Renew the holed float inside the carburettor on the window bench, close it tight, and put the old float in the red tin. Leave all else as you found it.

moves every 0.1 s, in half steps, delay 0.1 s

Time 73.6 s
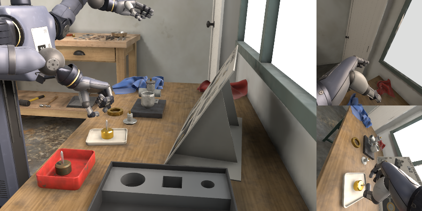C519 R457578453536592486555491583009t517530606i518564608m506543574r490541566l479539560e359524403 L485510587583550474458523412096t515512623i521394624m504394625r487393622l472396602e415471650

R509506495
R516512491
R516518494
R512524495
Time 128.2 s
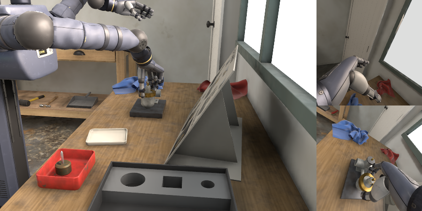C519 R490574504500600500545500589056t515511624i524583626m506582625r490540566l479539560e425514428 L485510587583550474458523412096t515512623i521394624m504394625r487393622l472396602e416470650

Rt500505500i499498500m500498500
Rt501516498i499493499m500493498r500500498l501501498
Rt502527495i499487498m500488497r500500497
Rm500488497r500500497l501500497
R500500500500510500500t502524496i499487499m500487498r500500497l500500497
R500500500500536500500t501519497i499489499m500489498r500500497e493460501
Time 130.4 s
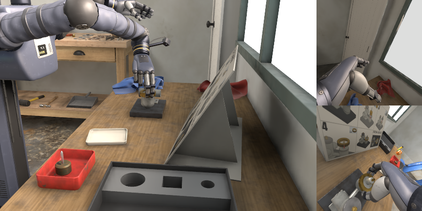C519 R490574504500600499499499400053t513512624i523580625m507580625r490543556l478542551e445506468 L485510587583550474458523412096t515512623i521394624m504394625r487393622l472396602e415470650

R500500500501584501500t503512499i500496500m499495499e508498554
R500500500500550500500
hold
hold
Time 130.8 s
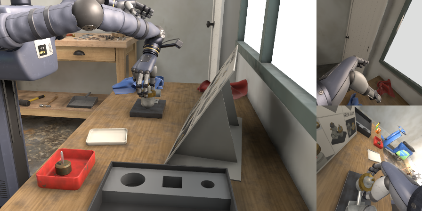C519 R490574504500600499460499408053t514512624i524581625m506580625r490543556l478542551e446506475 L485510587583550474458523412096t515512623i521394624m504394625r487393622l472396602e415471650

R501500499t502508500i500497500m500496500
R501500499500492500500t501503500i500499500m500499500
R501500499500464500500t500499500i500501500m500501500
R501500499501432501500t500498500i500502500m500502500
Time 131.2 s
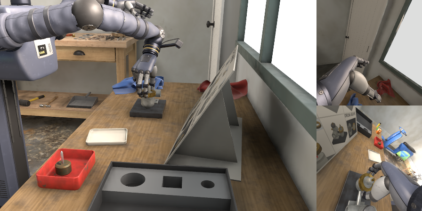C519 R490574504500600499471499404055t515511624i524581625m505581625r490543556l478542551e445505474 L485510587583550474458523412096t515512623i521394624m504394625r487393622l472396602e415471650

R499500499501410501500t499497500i500503500m500503500e484464458
R499500499500398500500t499496500i500505500m500504500
R499498499500392500500t500496500m500504500r500500503l500499501
R499498501501392501500t500498500r500499504l501498505e469472426
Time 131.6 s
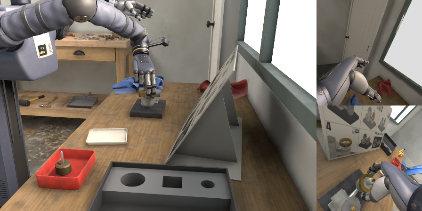C519 R490575504500600499533499406063t514508624i524585625m506585625r490543556l478542551e443499467 L485510587583550474458523412096t515512623i521394624m504394625r487393622l472396602e415471650

R499500501503392500500t501500500m501502500r500498507l500499504
R500500500501392499500r500499504l500499503e460490413
R499500499500392500500r499500503l500500502
R499500499501394501500r500500502e454508415
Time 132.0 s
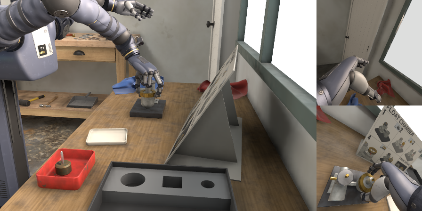C519 R490574504500600499595500470065t515507624i524587625m506587625r490541563l478540556e432496445 L485510587583550474458523412096t515512623i521394624m504394625r487393622l472396602e415470650

R500500500503402500500r500500502l500500502
R501498499503412500500r500500502e463504450
R500500500501420501500r500499502l500500502e472494469
R501500499503430500500
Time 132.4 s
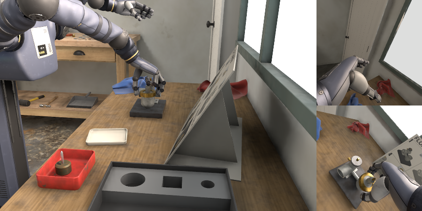C519 R490575504499600499595501531065t515507624i524587625m507587625r490541565l478540558e426497435 L485510587583550474458523412096t515512623i521394624m504394625r487393622l472396602e415471650

R504500499503438500500
R504500499503440500500l501499501e497556473
R503498500501436499500e503590470
R500500497500434500500
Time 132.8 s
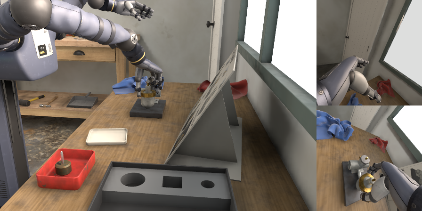C519 R490574505500600500570501571065t515507624i524587625m507587625r490540566l479539560e423502430 L485510587583550474458523412096t515512623i521394624m504394625r487393622l472396602e415471650

R500500497500448500500
R500500500501474499500
R500500503500492500500
R500500500
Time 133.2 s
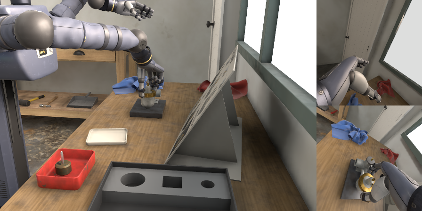C519 R490574504500600500546500589065t515507624i524587625m507587625r490540566l479539560e424514428 L485510587583550474458523412096t515512623i521394624m504394625r487393622l472396602e415470650

R500500500500500500500
Rt500505500i500495500m500495500
hold
Rt500505500i500495500m500495500
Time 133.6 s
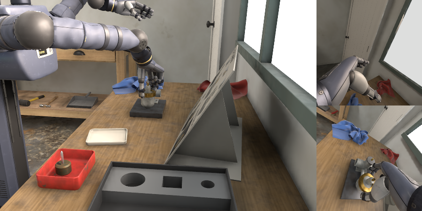C519 R490574504500600500545500589058t515510624i524583625m506583625r490540566l479539560e425514428 L485510587583550474458523412096t515512623i521394624m504394625r487393622l472396602e415470650

Rt500499500i500499500m500499500
Rt500508499i500496500m500497499r500500499l500500499
Rt501520497i499491499m500491498r500500497l500500497
Rt502530494i499485498m499486497l501500497
Rt502526496i499487499m499488498r500500497
R500500500500516500500t501523497m500488498r500500497l501501497
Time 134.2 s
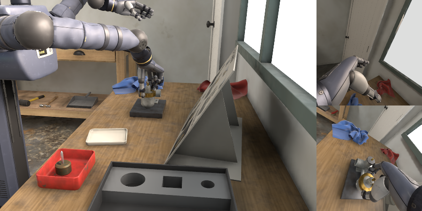C519 R490574504500600500545500589052t515513624i524580625m506581625r490540564l479539557e425514428 L485510587583550474458523412096t515512623i521394624m504394625r487393622l472396602e415470650

R500500500500542500500t501519497i499490499m500490498r500500497
R500500500500560500500t500515498i499492499m500493499r500500497l500500498e490444504
R500500500500564500500t500511499i499494499m500494499r500500497l500500498
R500500500499564501500t500508499i499495499m500496499l500500498e502442523
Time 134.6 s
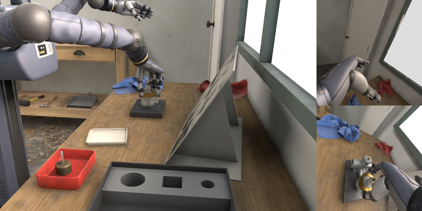C519 R490574504500600500571500570053t515513624i524580625m506581625r490540560l479539554e423505429 L485510587583550474458523412096t515512623i521394624m504394625r487393622l472396602e415471650

R499500499499566501500t500507500i499496500r500501498l500501498
R499500499500572500500t501508500
R501500499500582500500t501510500i499494500m500494500r499501499l500501499
R501500499500590500500t501512499i499492499m500493499r499501499l500501499e534486550
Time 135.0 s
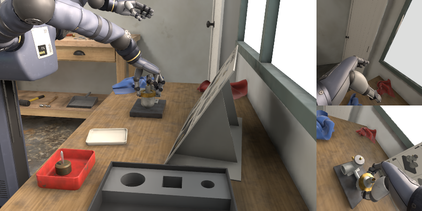C519 R490574504499600500594501533054t515513625i524581625m507581625r491541558l479540552e425499433 L485510587583550474458523412096t515512623i521394624m504394625r487393622l472396602e415471650

R500502500500598500500t501515498i499491499m500492499
R500502500499606499500i499492499r500501499e546488582
R501500499497610500500t500514498m499493499r500501499
R501500499499610501500t501513499i499494500m499494499e543504590
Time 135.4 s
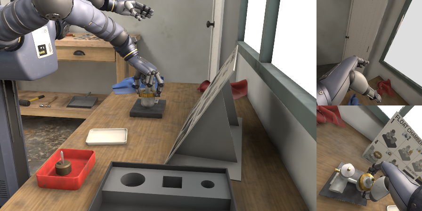C519 R490574504500600500592500462053t515512625i524580625m507580625r490541557l478541551e433496446 L485510587583550474458523412096t515512623i521394624m504394625r487393622l472396602e415470650

R500500497500610500500t501512499m499495499r500501499
R499500499500606500500t503512499i499496500e531520577
R499500499499594501500t505511499m500496499
R500500500499574501500t508510499
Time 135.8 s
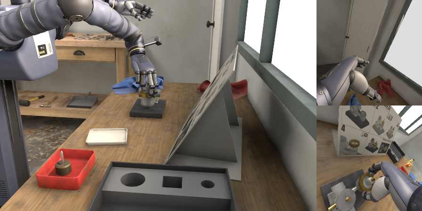C519 R490574504500600500536500407053t511512624i524580626m506580625r490542556l478541551e442499463 L485510587583550474458523412096t515512623i521394624m504394625r487393622l472396602e415470650

R503500500500542500500t510510500m500497500
R503500500500514500500
Rt505510499
Rm500496499
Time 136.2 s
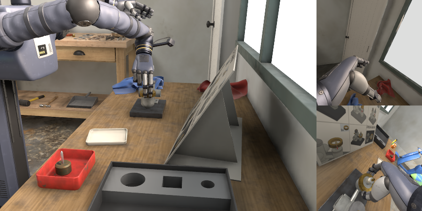C519 R490574504500600500502500400053t514512624i524580626m506580625r490543556l478541551e444502469 L485510587583550474458523412096t515512623i521394624m504394625r487393622l472396602e415470650

hold
Rt504509499
Rt502504500i500498500m500499500
Rt500499500i500501500m500501500
Rt500498500i500502500m500502500
Rt500497500i500503500m500503500
Rt501496500i500504500m500504500
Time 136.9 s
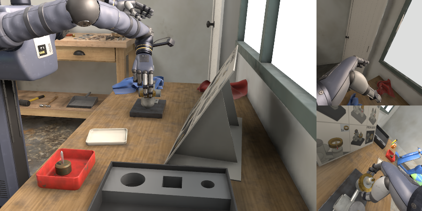C519 R490574504500600500502500400057t514510624i524582626m506582625r490543556l478541551e444502469 L485510587583550474458523412096t515512623i521394624m504394625r487393622l472396602e415471650

Rt501495500i500506500m500506500r500498502l500499502
Rt501497500m500505500r500498506l500498505
Rr500500505l500499504
Rr500500503
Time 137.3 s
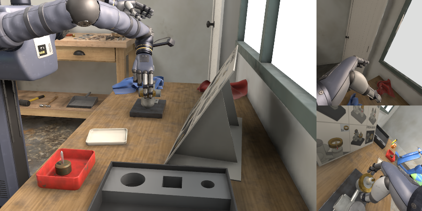C519 R490574504500600500502500400068t515505624i524588626m506588625r490541561l478540555e444503469 L485510587583550474458523412096t515512623i521394624m504394625r487393622l472396602e415471650

Rr500500502l501500502
R500490500r500500502
R500474500r500500502l500500502
R499458499r500500502l500500502
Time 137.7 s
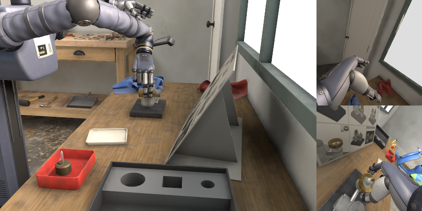C519 R490573504500600500502500400068t515505624i524588626m506588625r490541563l479540557e444502469 L485510587583550474458523412096t515512623i521394624m504394625r487393622l472396602e415471650

R499448499r500500502
R495442491502498496500r500500502e485462486
R490440480503496492500l500500501e476454467
R477442459505494485500r500499501e459440442
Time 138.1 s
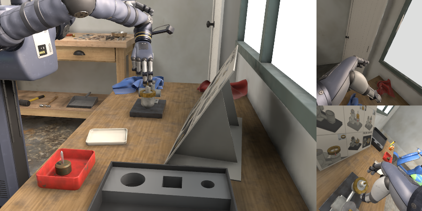C519 R490561503502600501503500400068t515505624i524588626m506588625r490541565l478540559e442496468 L485510587583550474458523412096t515512623i521394624m504394625r487393622l472396602e415470650

R463448437508490476500e438434413
R456452424512488471500e425448392
R455454422512486471500e419468385
R460456428511488474500e418484396
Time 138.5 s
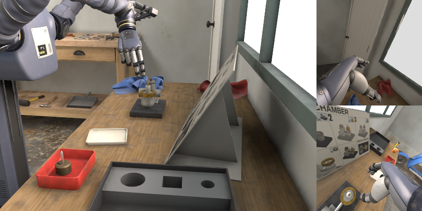C519 R481549488523597509513506401068t515505624i524588626m506588625r490540566l478540559e424482444 L485510587583550474458523412096t515512623i521394624m504394625r487393622l472396602e415470650

R464460436508490476500
R473470452507492481500
R481480466505494488500
R490490482502496493500
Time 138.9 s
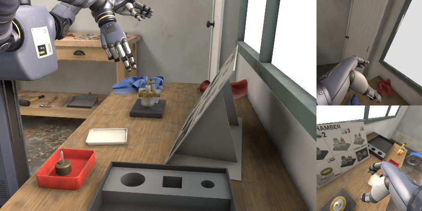C519 R476542478536592516520509402068t515505624i524588626m506588625r490540566l478540559e412483430 L485510587583550474458523412096t515512623i521394624m504394625r487393622l472396602e415471650

hold
hold
hold
hold
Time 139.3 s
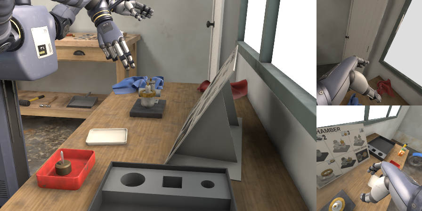C519 R475541477537591517522509403068t515505624i524588626m506588625r490540566l478540559e409483427 L485510587583550474458523412096t515512623i521394624m504394625r487393622l472396602e415471650

hold
hold
hold
hold
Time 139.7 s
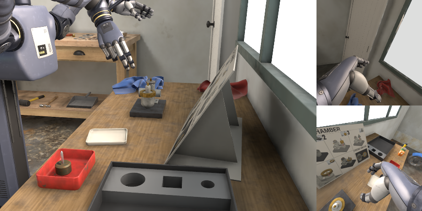C519 R475542476537591517521509403068t515505624i524588626m506588625r490540566l478540559e409483427 L485510587583550474458523412096t515512623i521394624m504394625r487393622l472396602e415471650

hold
hold
hold
hold
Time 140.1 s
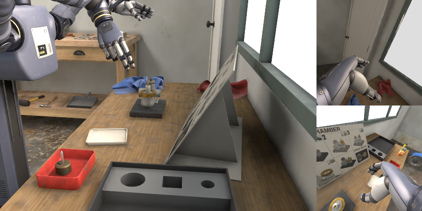C519 R475542476537591517521509403068t515505624i524588626m506588625r490540566l478540559e409483427 L485510587583550474458523412096t515512623i521394624m504394625r487393622l472396602e415471650

done
